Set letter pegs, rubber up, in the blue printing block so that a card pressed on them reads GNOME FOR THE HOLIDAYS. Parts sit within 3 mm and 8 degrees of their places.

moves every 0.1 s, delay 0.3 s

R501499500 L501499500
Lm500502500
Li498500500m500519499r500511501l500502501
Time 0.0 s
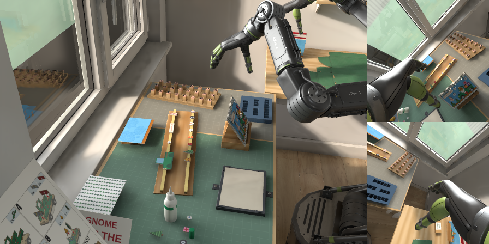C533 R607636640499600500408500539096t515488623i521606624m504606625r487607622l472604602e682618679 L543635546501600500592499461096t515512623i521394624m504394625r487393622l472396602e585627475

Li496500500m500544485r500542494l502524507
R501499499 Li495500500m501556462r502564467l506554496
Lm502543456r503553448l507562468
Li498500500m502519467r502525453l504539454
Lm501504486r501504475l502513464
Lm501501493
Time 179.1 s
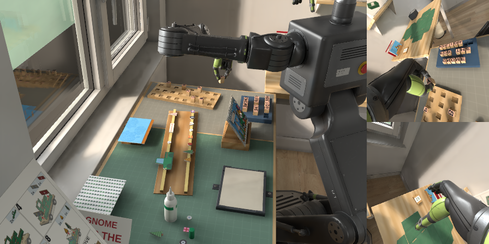C533 R629619669499600500460500592096t515488623i521606624m504606625r487607622l472604602e710602646 L545680616500600500407500462005t515466624i516438625m507455562r490457556l478458551e494612544

L548504465499519500500e505498525
L546507465500519500500e507500529
L541514468500516499500e508505530
L535522471500514499500e510509532
L521523482500509500500e508512524
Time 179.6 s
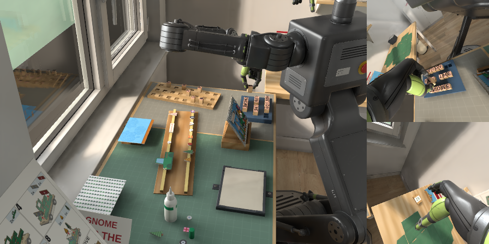C533 R629619669499600500460500592096t515488623i521606624m504606625r487607622l472604602e710601646 L571681598499600500400499498005t515466624i516438625m507455562r490457556l478458551e496611552

L507521493e505513512
L501512498
L500503499500500499500
hold
hold
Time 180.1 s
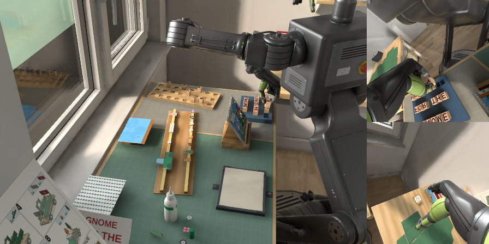C533 R629619669499600500460500592096t515488623i521606624m504606625r487607622l472604602e710601646 L586692587499600500402499519005t515466624i516438625m507455562r490457556l478458551e500616566

hold
hold
L499500500
hold
hold
hold
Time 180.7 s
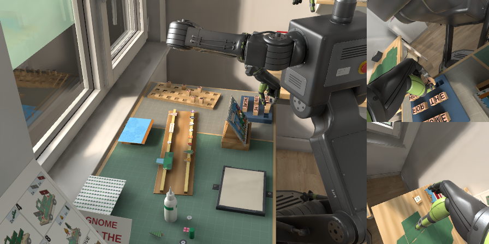C533 R629619669499600500460500592096t515488623i521606624m504606625r487607622l472604602e710601646 L586693587500600500402500519005t515466624i516438625m507455562r490457556l478458551e500617566

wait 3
L500502499500500499500
L500505500
L499509500
L500512499
L500512499
L500511499
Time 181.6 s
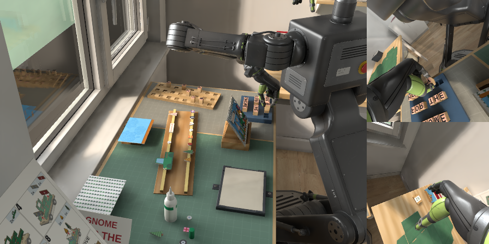C533 R629619669499600500460500592096t515488623i521606624m504606625r487607622l472604602e710601646 L586695587501600500402501519005t515466624i516438625m507455562r490457556l478458551e500618566

L500508499
L500506499
L500504499
L500502499
hold
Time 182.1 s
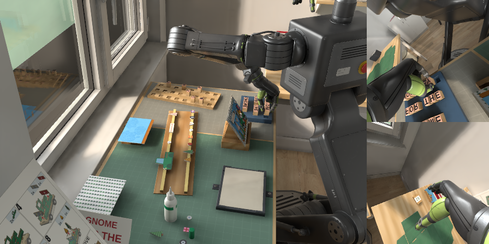C533 R629619669499600500460500592096t515488623i521606624m504606625r487607622l472604602e710601646 L586701587501600500402501519004t515466624i516438625m507455562r490457556l478458551e501621567

hold
hold
Lt501495499i501506499
L500500499t500499500i500501500
L500499499t500502500i500498500
L500495499t500504500i500496500
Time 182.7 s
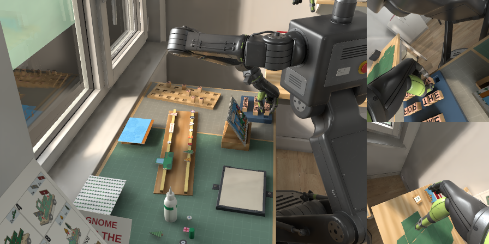C533 R629619669499600500460500592096t515488623i521606624m504606625r487607622l472604602e710601646 L586702587501600500402501519004t515466624i516438625m507455562r490457556l478458551e501622567

L499485500t500504500i500495500
L497477501500498499500t500505500i500497500m500500501e496486492
L487472508500493500500m500501505r500500503l500502504e491482482
Re500500500 L475471516500488500500t500503500m500502507r500501504l500501503e489483470
L463477524500482500500i499500500m500502507r500502507l501502506e489488463
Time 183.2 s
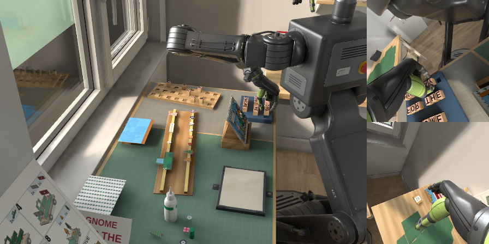C533 R629619669499600500460500592096t515488623i521606624m504606625r487607622l472604602e710601646 L586698587501600500402501518011t515470624i516433626m507455562r490457556l478458551e500621566

L454484530500477500500m500500503e491493462
L450489532500475500500m500500502r500500503l500500503
L449492533500475501500t500501500m499500502r500500502l500500502
L450494534500475501500m499501503r500500502l500500502
L450495534500475501500m500500502r500501503
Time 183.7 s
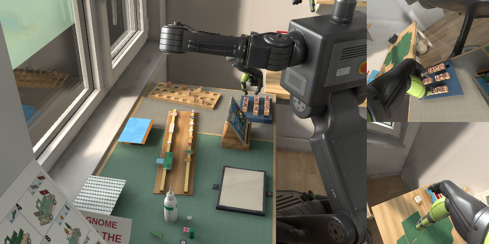C533 R629619669499600500460500592096t515488623i521606624m504606625r487607622l472604602e710601646 L567686599502600500401502487014t515474624i515432626m507456570r490459563l479461557e495613550

L449497533500475501500m500500502r500500502e499497491
L449498533501474501500i500499500m500499502r500501501e500497497
L449499534501474501500e500498502
L450501534500475501500e501498509
L450503534500475501500e501499512
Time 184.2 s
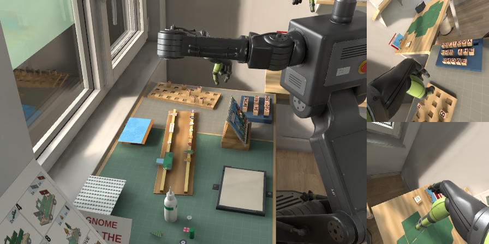C533 R629619669499600500460500592096t515488623i521606624m504606625r487607622l472604602e710601646 L539684618501600500418501442015t515474624i515432626m506457573r490459566l479461559e494613539

L451507533501475501500t500501500e502501516
L455514530501477501500e503502521
L462522525500481501500
L478524516500489501500
L493522506501496501500
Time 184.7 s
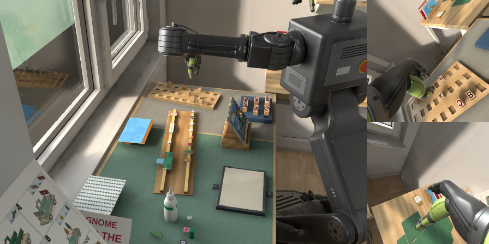C533 R629619669499600500460500592096t515488623i521606624m504606625r487607622l472604602e710601646 L511686636501600500454500411016t515475624i515431626m506456574r490460566l479461559e494613544

L500514501
hold
L502500499500500500500
hold
hold
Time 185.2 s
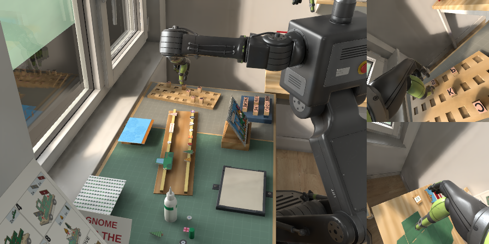C533 R629619669499600500460500592096t515488623i521606624m504606625r487607622l472604602e710601646 L502697642500600500468500405016t515475624i515431626m506456574r490460566l479461559e495617552

hold
hold
hold
hold
hold
L501498499
hold
L501498499
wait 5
L501502500
L501505500
L501509500
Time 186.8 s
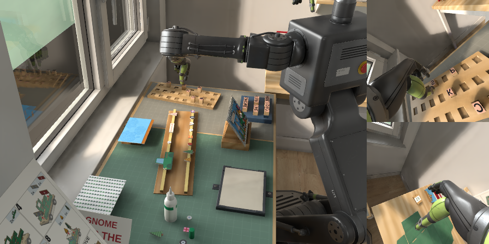C533 R629619669499600500460500592096t515488623i521606624m504606625r487607622l472604602e710601646 L503697642500600500468500405016t515475624i515431626m506456574r490460566l479461559e495617551

L500511500t500495500i500507499
L501510499
L501506500i500506500
Lt500496500i500504500
Lt500496500i500504500
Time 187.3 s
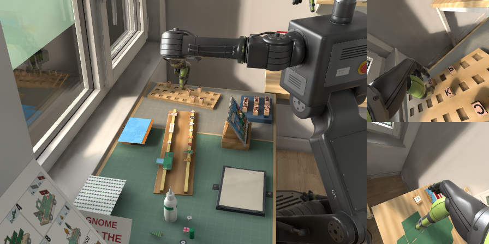C533 R629619669499600500460500592096t515488623i521606624m504606625r487607622l472604602e710601646 L503701642500600500468500405013t515473624i515434625m506456574r490460566l479461559e496619553

Lt500496500i501506500
Lt500499499i500503499
Lt501494498i501506498m500500499r500500499l500500499
Lt501490497i501510496m500500497r500500497l500500497
L500497499t502488497i502510497l501500497
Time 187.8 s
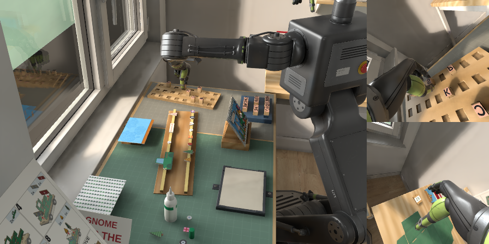C533 R629619669499600500460500592096t515488623i521606624m504606625r487607622l472604602e710601646 L503703642500600500468500405006t515469625i515439626m506456574r490460566l479461559e496621553

L500488499t501488497m500500497r500500497
L502477499i502510497m500500497r500500497l501499498e498486497
L509469499500502500500m500500497l501499498
L519465500500506500500i501511496m500500497r500500497l500500498
L537470499500512500500m500500497r500500497l500500498
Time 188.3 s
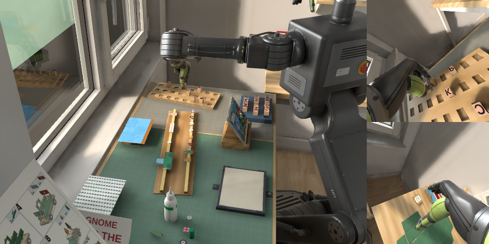C533 R629619669499600500460500592096t515488623i521606624m504606625r487607622l472604602e710601646 L503699642500600500468500405005t515468624i516440625m506456571r490460563l479461556e496620553

L553479497500517500500
L561485494499521500500m500500497r500499497l500499498e503490510
L562489490499522500500e504492514
L562490485500523500500e504495513
L560493479500524500500m500499498r499499499l500499499e503498510
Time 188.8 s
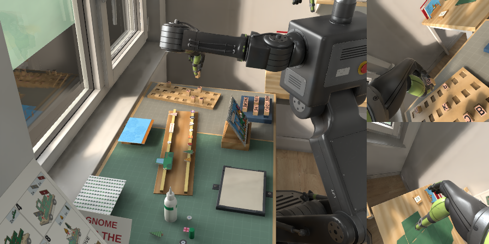C533 R629619669499600500460500592096t515488623i521606624m504606625r487607622l472604602e710602646 L521685641500600500449500414005t515468624i516440625m506456567r491460559l479460553e495612552

L557493473500525499500e503498509
L554495467500525499500
L550497461500525500500t502489497m500500499r500498499
L546498456499525500500
L541499451499525500500e501500504
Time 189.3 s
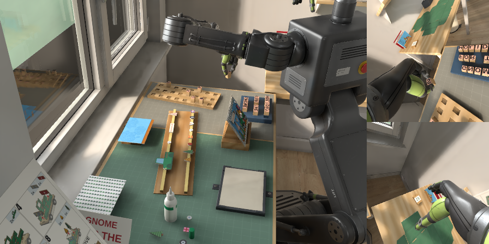C533 R629619669499600500460500592096t515488623i521606624m504606625r487607622l472604602e710601646 L554681631500600500416500445005t515468624i516440625m506455564r490459557l478458551e497609558

L537501448500524499500e501499503
L531503445499523499500e500500502
L526506443499522500500e500504502
L521513445499519500500e500507503
L517520450499517500500e500513505
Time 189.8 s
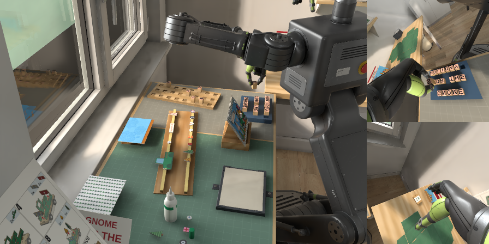C533 R629619669499600500460500592096t515488623i521606624m504606625r487607622l472604602e710601646 L577681605500600501401500489005t515468624i516440625m507455563r490457556l478458551e498609560

L510523468500511499500e503515507
L504523487e501513505
L501514497
hold
hold
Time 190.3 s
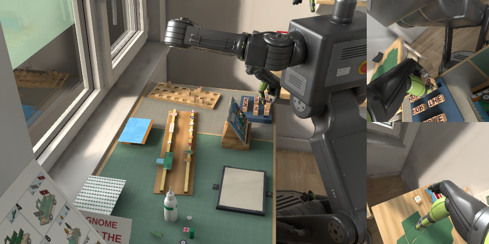C533 R629619669499600500460500592096t515488623i521606624m504606625r487607622l472604602e710601646 L586690582500600500402500518005t515468624i516440625m507455563r490457556l478458551e499614562

hold
hold
hold
L499500500
hold
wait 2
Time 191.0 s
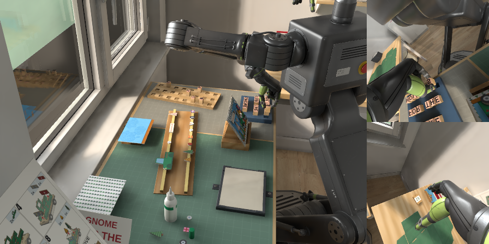C533 R629619669499600500460500592096t515488623i521606624m504606625r487607622l472604602e710601646 L586693582500600500402500518005t515468624i516440625m507455563r490457556l478458551e499616563

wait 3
L500501499
L500505500500501501500
L500509500
L500511499
L500512499
L500511499
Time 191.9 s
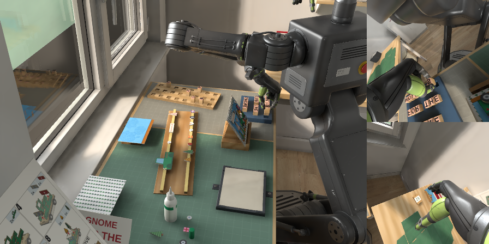C533 R629619669499600500460500592096t515488623i521606624m504606625r487607622l472604602e710602646 L585695582499600500402499519005t515468624i516440625m507455563r490457556l478458551e499616564

L500508499
L500506499
L500504499
hold
hold
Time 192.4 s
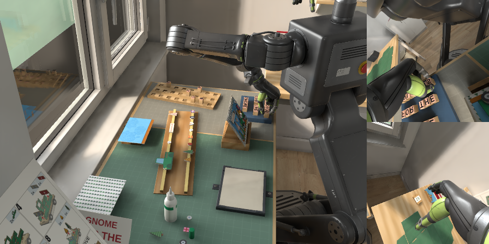C533 R629619669499600500460500592096t515488623i521606624m504606625r487607622l472604602e710602646 L585700582499600500402499519005t515468624i516440625m507455563r490457556l478458551e500620565

Lt500489497i502510497
hold
hold
L500500499t500495499i500505499
Lt501500500i499500500
L500499499t500503500i499498500
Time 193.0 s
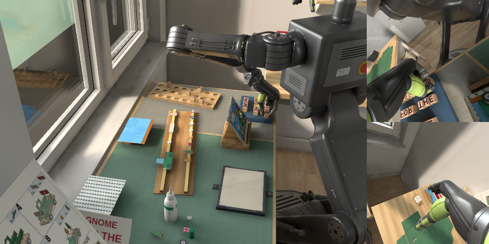C533 R629619669499600500460500592096t515488623i521606624m504606625r487607622l472604602e710602646 L585701582499600500402499519005t515468624i516440625m507455563r490457556l478458551e500621565

L500495500t501504500i500496500
L500486500t500504500i500496500
L499477502t500501500i500499500m500500501r500500501l500500501
L494471512t500504500i500496500m500501505r500502504l501502503
L489469525t500504500i500495500m500501504r500501503l501503504e498480496
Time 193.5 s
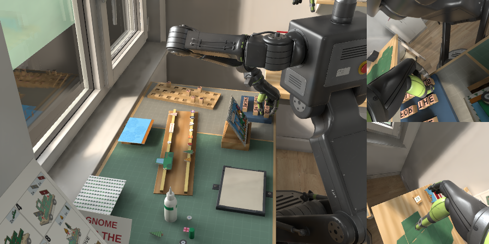C533 R629619669499600500460500592096t515488623i521606624m504606625r487607622l472604602e710602646 L585701582499600500402499519009t515471624i515437626m507455563r490457556l478458551e500620565

L488470539t500506500i500493500m500501507r500502506l500501503e503484505
L492473549m500500504r500501505l500501502e506488515
L500477552t500506500i500494500m500500506r500500504l500500502e513493526
L508482549r500500502e517494532
L511490538t500505500i500496500m500500503r500500502l500500502e516498528
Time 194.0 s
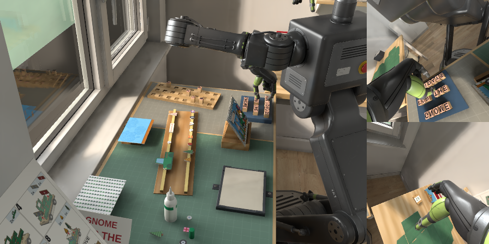C533 R629619669499600500460500592096t515488623i521606624m504606625r487607622l472604602e710601646 L581686593499600500402499519017t515476624i515431626m507456568r490459560l479461555e499612564

L510495525e512500520
L506499511r500500502l500500502e506502510
Le502499503
Ll501500502
hold
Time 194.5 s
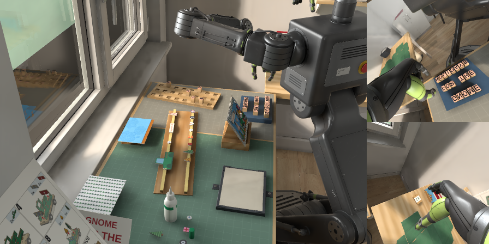C533 R629619669499600500460500592096t515488623i521606624m504606625r487607622l472604602e710601646 L584679616500600500402500519027t515483624i515424626m507456574r490460565l478461557e507610578

hold
hold
hold
hold
hold
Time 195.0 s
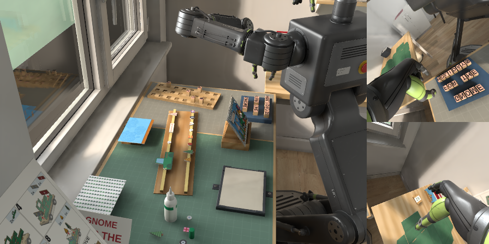C533 R629619669499600500460500592096t515488623i521606624m504606625r487607622l472604602e710601646 L585679617500600500402500519028t515483624i515424626m507456574r490459566l479461560e507610579

hold
hold
hold
hold
hold
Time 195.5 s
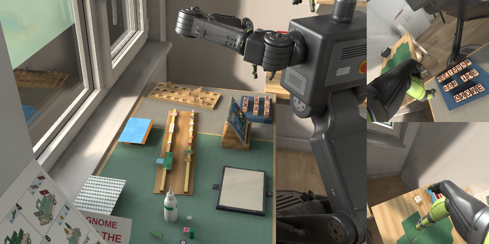C533 R629619669499600500460500592096t515488623i521606624m504606625r487607622l472604602e710601646 L585679617500600500402500519028t515483624i515424626m507456574r490459566l479461560e507610579

hold
hold
hold
hold
hold
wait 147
done
